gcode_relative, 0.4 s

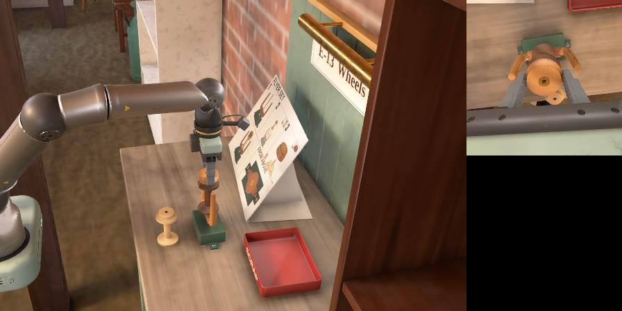R 597 -112 191, 0 0 -100, -6 -100 0, 52. Camera 349 -1200 957, 23 81 -54, 97 -26 3

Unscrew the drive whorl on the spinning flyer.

G91 G1 X-0.3 Y-0.3 Z0.2 A0.0 B0.0 C6.0 S40.0
